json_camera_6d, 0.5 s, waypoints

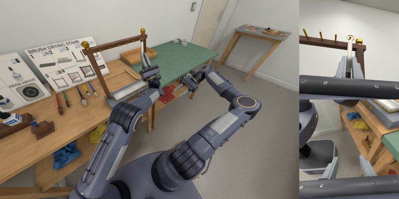R 206 -47 715, -74 62 26, -40 -72 57, 50. L -35 -252 574, -36 -91 -18, 84 -40 35, 11. Base. Camera 1381, 0 -66 -75
{"right": {"position": [0.206, -0.047, 0.715], "rotation": [-0.535, -0.319, -0.782, -0.401, -0.719, 0.567], "gripper": 0.050}, "left": {"position": [-0.035, -0.252, 0.574], "rotation": [0.396, 0.022, -0.918, 0.843, -0.403, 0.355], "gripper": 0.011}, "base": [0.000, 0.000, 0.000]}

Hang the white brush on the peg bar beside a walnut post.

{"right": {"position": [0.206, -0.047, 0.715], "rotation": [-0.538, -0.311, -0.784, -0.409, -0.717, 0.565], "gripper": 0.050}, "left": {"position": [-0.045, -0.257, 0.587], "rotation": [0.396, 0.022, -0.918, 0.845, -0.401, 0.354], "gripper": 0.000}, "base": [-0.001, 0.000, -0.001]}
